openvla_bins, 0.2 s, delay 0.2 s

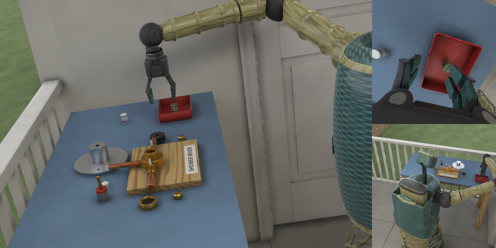R -87 -100 1859, 15 91 39, 99 -14 -4, 69. Base. Camera 702, -15 -91 -39

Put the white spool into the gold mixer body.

93 131 125 128 128 128 154 128 128 128
